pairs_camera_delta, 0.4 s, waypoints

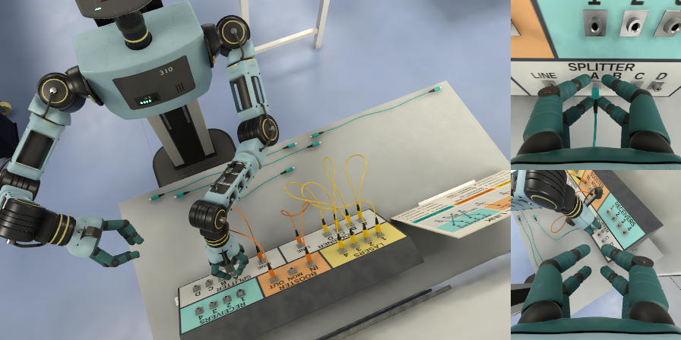R -275 172 778, 72 36 59, -14 91 -39, 14, tips 19 -15 131, 19 15 131, -19 14 131, -19 -15 131. L -65 266 949, 20 73 66, -93 36 -12, 14, tips 19 15 131, 19 -15 131, -19 -10 128, -19 9 128. Base. Camera 1075, -3 -39 -92

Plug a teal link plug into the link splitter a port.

R: position x=+1 y=+4 z=+0 rotation rx=+0.2 ry=-0.1 rz=+0.0 grip=-1 thumb thumb_x=+0 thumb_y=+0 thumb_z=+0 index index_x=+0 index_y=+0 index_z=+0 middle middle_x=+0 middle_y=+0 middle_z=+0 ring ring_x=+0 ring_y=+0 ring_z=+0 | L: position x=+1 y=-1 z=+1 rotation rx=-0.4 ry=+0.1 rz=-0.1 grip=+1 thumb thumb_x=+0 thumb_y=-1 thumb_z=+0 index index_x=+0 index_y=+0 index_z=+0 middle middle_x=-1 middle_y=+7 middle_z=-2 ring ring_x=-2 ring_y=-7 ring_z=-2 | base forward=+0 left=+0 turn_left=+0.0
